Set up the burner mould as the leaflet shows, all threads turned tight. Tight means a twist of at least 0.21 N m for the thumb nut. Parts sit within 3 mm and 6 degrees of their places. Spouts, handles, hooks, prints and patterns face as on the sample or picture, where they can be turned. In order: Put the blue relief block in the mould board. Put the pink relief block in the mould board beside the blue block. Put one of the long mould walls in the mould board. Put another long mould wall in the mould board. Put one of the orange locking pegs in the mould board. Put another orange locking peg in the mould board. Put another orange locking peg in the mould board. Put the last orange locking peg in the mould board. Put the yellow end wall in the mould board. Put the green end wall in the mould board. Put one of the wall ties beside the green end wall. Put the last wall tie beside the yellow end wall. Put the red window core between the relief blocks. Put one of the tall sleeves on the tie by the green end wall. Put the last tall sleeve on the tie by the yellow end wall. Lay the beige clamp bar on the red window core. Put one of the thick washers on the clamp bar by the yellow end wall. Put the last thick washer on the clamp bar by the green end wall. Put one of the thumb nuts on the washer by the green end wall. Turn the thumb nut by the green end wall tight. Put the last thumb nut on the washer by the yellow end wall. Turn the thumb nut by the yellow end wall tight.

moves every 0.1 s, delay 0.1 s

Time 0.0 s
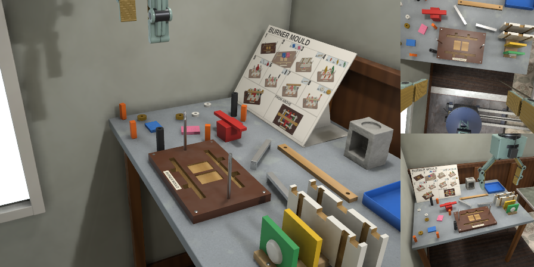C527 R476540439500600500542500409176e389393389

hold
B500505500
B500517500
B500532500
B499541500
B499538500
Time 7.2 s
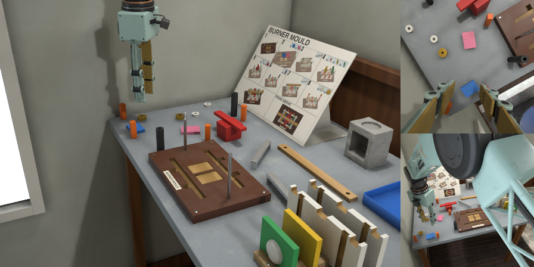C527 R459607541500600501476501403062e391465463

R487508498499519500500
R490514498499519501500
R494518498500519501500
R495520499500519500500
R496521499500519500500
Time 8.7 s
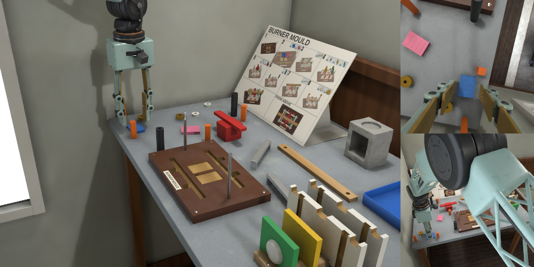C527 R451629540500600500413500451062e392472468

hold
R500505500
R500509500
R500512500
R499510500
R499507500
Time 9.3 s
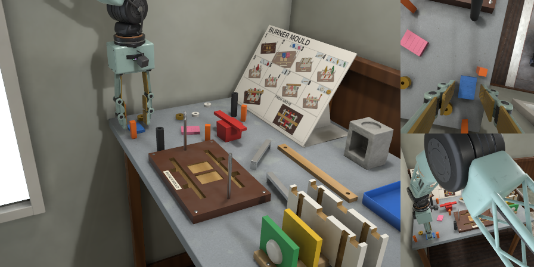C527 R451631540500600500413500451062e393473469

R500505500
hold
hold
R500500500501500500467
hold
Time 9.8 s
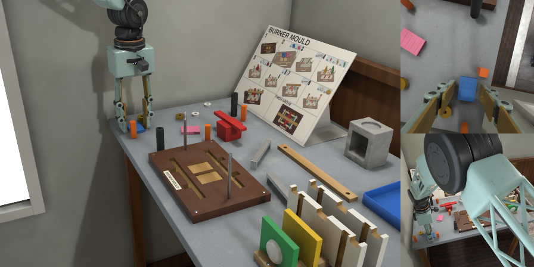C527 R451634540500600500413500451062e393475469

hold
hold
hold
hold
hold
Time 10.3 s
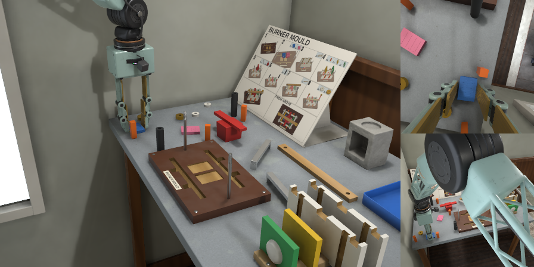C527 R451634540500600501413500451042e393474469

hold
R500498500
R500490500500499499500
R500479500500497499500
R500462500499491500500
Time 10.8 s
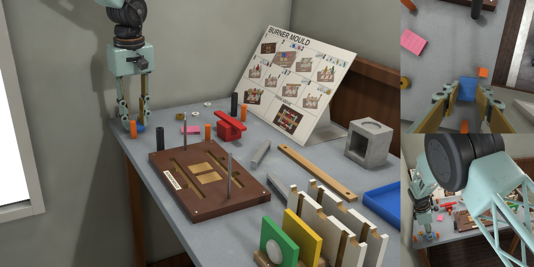C527 R451631540500600501413501450041e393473468

R500450498499486501500
R502447487499483501500
R505454474500481500500
R510471460500480501500
R513486452499480501500
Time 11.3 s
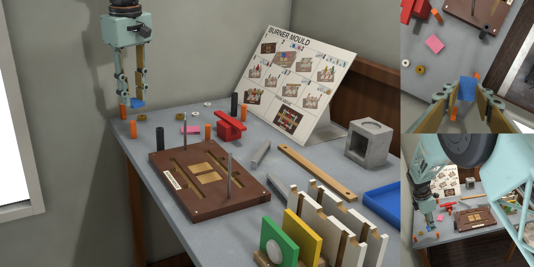C527 R452608533501600501431502428041e388458460

R517498450498481501500
R519500453498481501500
R522501456498480500500
R524501459498480500500
R526501462499480500500
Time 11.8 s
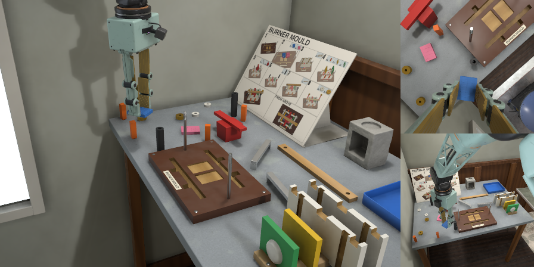C527 R462606508500600501461501408041e393449445

R528501464499480500500
R531501466499481500500
R533500467499481499500
R537501469499480499500
R540501471499480499500
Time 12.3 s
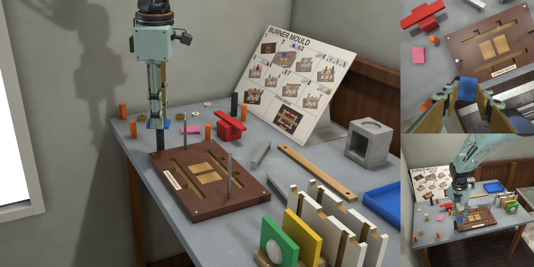C527 R477607490499600501496501400041e402449435

R545504473499481499500
R547508475500481499500
R541522481500482499500
R532533487500484498500
R519537493500487497500
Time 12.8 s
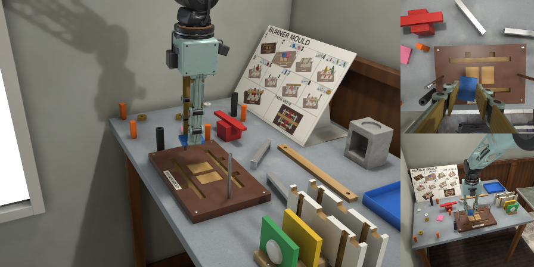C527 R499613477497600500531501405041e416459427

R509532497500490497500
R502523499500494498500
R500515501500497499500
R499506501
hold
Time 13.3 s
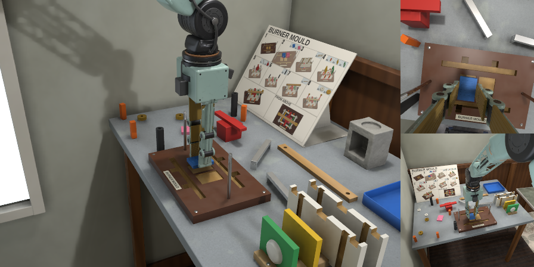C527 R503625475499600500543500410041e423468429

hold
hold
R500502500
R500504500500499500500
R500506501
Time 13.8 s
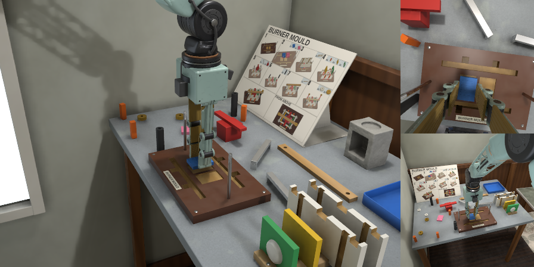C527 R503626476500600500543500410041e423469429

R500507501
R500506500
R500505500
R500503500
R500503500
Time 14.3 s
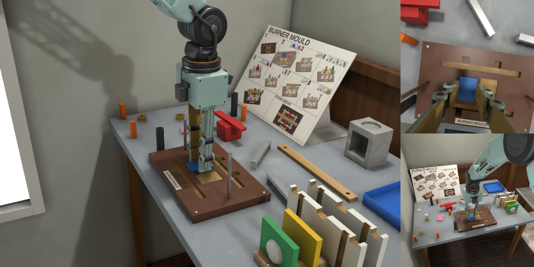C527 R503629476500600500544500410041e424471429

hold
hold
R500502500500500500513
hold
hold
hold
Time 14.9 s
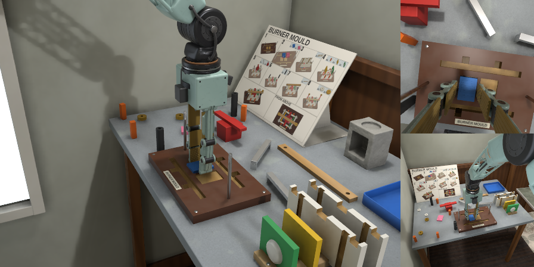C527 R503630476500600500544500410054e424471430

R500496500
R500488500
R500475500500498500500
R500461501500493500500
R500451502500489500524
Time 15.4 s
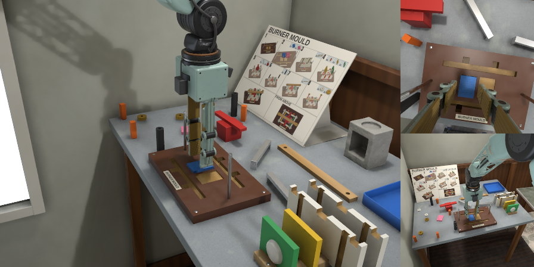C527 R503623476500600500546500411054e422468429

R500445504500486500500
R499446507499484501500
R498446512499482501500
R497459523499481501500
R495480535500481501500
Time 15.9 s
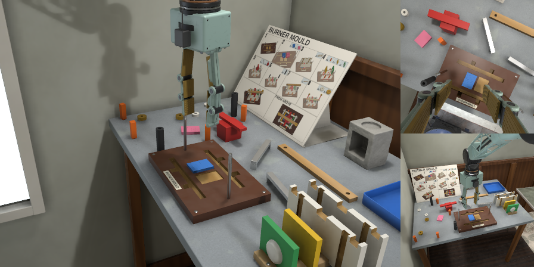C527 R503595480501600500569500427078e414455426

R494504544500481501500
R493517547500480500500
R494522547500480500500
R494524547500481500500
R494525546501481500500
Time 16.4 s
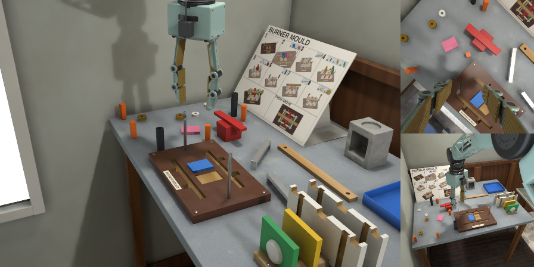C527 R500598502499600499590500456078e413463438

R493525547502481499500
R493526548502481499500
R493526549501482499500
R494530546501483499500
R495534538502485499500
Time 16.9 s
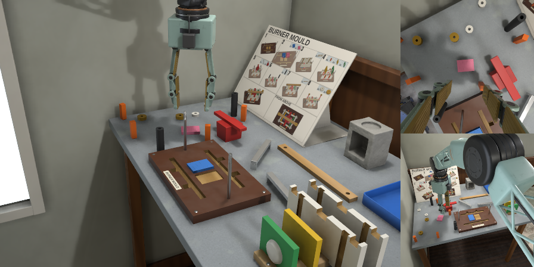C527 R496611527499600498599500489078e414482454

R496536526502487499500
R499533515502490499500
R500526507502494500500
R500518502502496500500
R500510501
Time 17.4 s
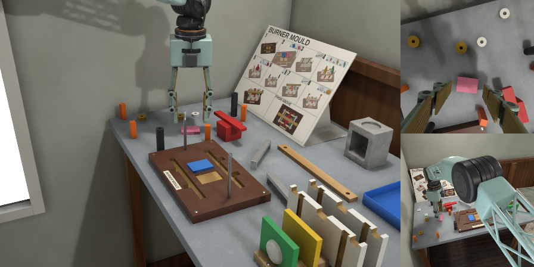C527 R495627537499600499600501508078e415498463

hold
R500500500
hold
hold
R500504500
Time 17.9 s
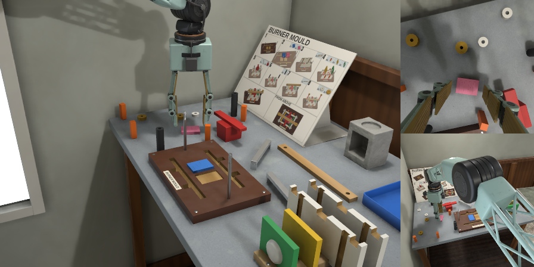C527 R495629537500600500600500509078e415499463

R500508500
R500511500
R500510500
R500507500
R500504500
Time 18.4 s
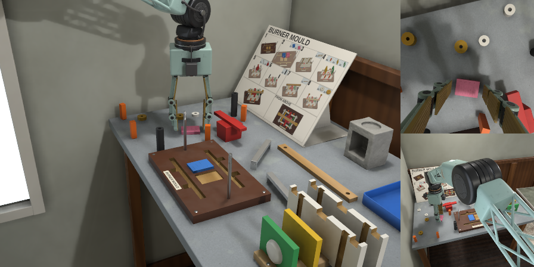C527 R495633537500600500600500509078e416501464

R500502499
R500501500500501500467
R500501500
hold
hold
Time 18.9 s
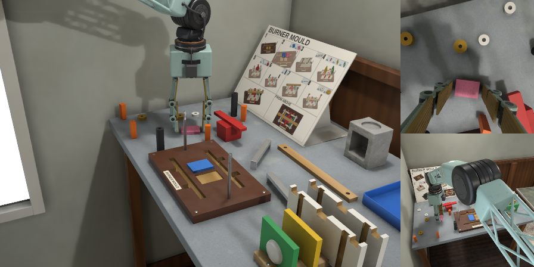C527 R495634537500600500600500508068e416501464

hold
hold
R500498500
R500490500500499500500
R500479499
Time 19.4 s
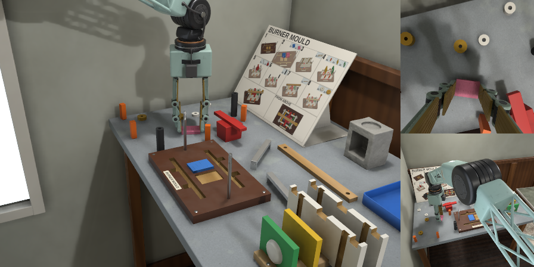C527 R495633537500600500600500508057e416501464

R500462497500498500500
R501449494500497500500
R502443487499496500500
R504446480499495501500
R506452471499495501500
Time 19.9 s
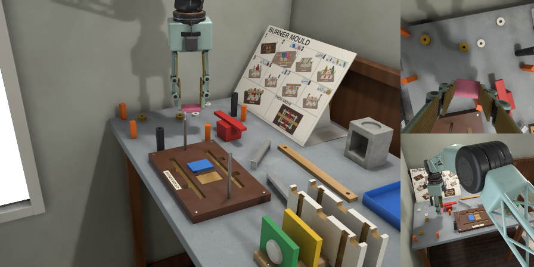C527 R495611534501600501599499513057e412488459

R508458462499495501500
R509467454499495501500
R510476449499494501500
R511487445499494501500
R512494443499494501500
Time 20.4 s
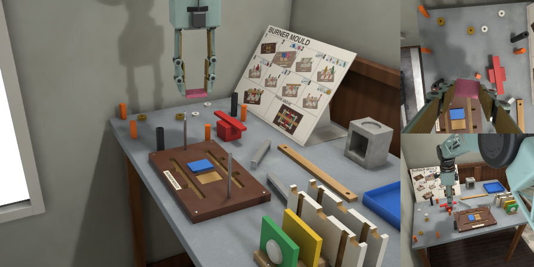C527 R499593512501600501597499524057e411468445

R512501443499495501500
R512506444499495501500
R511513445498494500500
R510520447498494500500
R509528453499495500500
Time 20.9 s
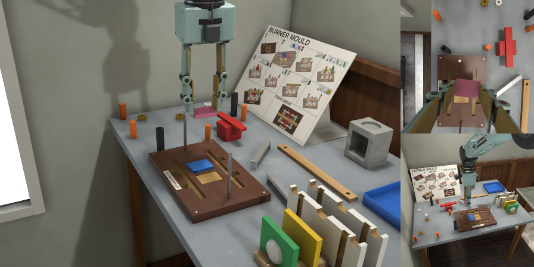C527 R505596482500600501594500534057e415458428

R509536458499495500500
R507544468499496500500
R504546478499496499500
R502541488499497499500
R501533494499498499500
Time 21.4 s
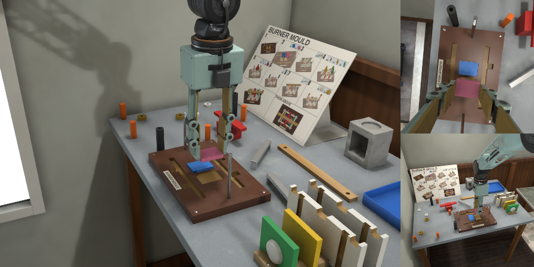C527 R508617465499600501591501541057e423462420

R500522498
R500514500500499499500
R500505501
hold
hold
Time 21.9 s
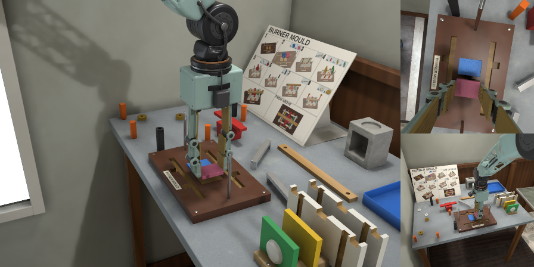C527 R509625464500600500590500543057e426468422

R500500500
hold
R500502500499500500500
R500504500
R500506501
R500507500
R500507500
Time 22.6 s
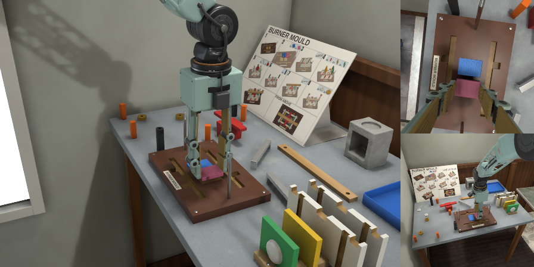C527 R509627464500600499590500543057e426469422

R500506500
R500504500
R500502500
hold
hold
